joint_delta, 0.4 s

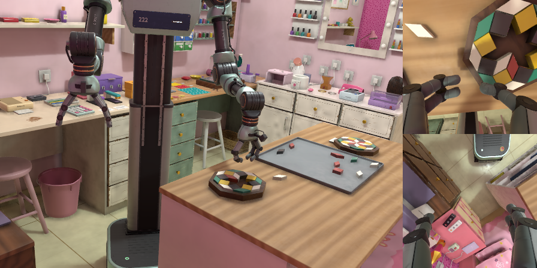R joints 29 7 85 7 -114 -91, 552 -283 242, 0 0 -100, 0 100 0, 126, tips 0 -75 146, 12 74 147, -12 74 147. L joints 10 7 79 7 -89 114, 476 289 63, 1 1 -100, 42 -91 0, 30, tips 0 24 129, 12 -23 131, -12 -23 131. Torso joints 931. Base. Camera 1734 -225 629, -91 24 -33, 23 97 8

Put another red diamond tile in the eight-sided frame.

R501499499499501500500t500500500i500500500m500500500 L382647597651517369501t500500501i500500500m500500499 B500500500
